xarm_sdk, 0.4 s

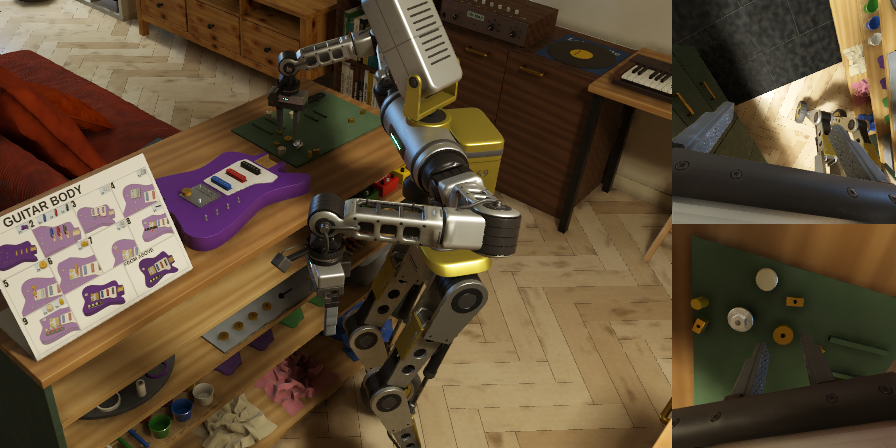R 262 -566 59, 0 0 -100, 88 -48 0, 37. L 379 432 236, 0 0 -100, 0 -100 0, 110. Base. Camera 633 1447 1189, -21 -78 -59, -97 23 4
right.set_servo_cartesian([262.4, -565.9, 59.3, 179.9, -0.1, 61.5])
right.set_gripper_position(287)
left.set_servo_cartesian([379.1, 431.7, 235.9, -180.0, 0.0, 0.0])
left.set_gripper_position(850)
base.move(0.0, 0.0, 0.0)

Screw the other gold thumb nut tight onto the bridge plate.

right.set_servo_cartesian([261.7, -565.6, 26.9, 180.0, 0.0, 62.6])
left.set_servo_cartesian([378.9, 431.8, 236.1, -180.0, 0.0, 0.0])
